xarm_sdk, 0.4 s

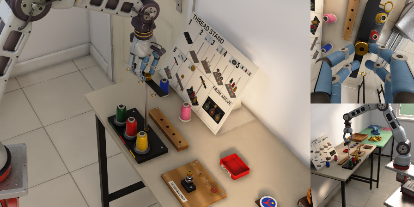R 462 -545 278, 0 -1 -100, -62 79 -1, 25, tips 18 -21 147, 18 20 147, -18 13 145, -18 -12 145. Camera -892 -281 1363, 73 -17 -66, -20 -98 3
arm.set_servo_cartesian([461.5, -544.8, 277.7, -179.7, -0.1, -142.0])
arm.set_gripper_position(167)
arm.move_thumb(18.1, -21.0, 147.4)
arm.move_index(18.4, 19.8, 147.4)
arm.move_middle(-18.4, 12.8, 144.9)
arm.move_ring(-18.4, -12.2, 144.8)

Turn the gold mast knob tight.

arm.set_servo_cartesian([456.1, -540.0, 279.3, -179.7, -0.1, -119.0])
arm.set_gripper_position(193)
arm.move_thumb(18.1, -23.6, 146.9)
arm.move_index(18.4, 22.5, 146.7)
arm.move_middle(-18.4, 13.2, 144.2)
arm.move_ring(-18.4, -12.6, 144.2)
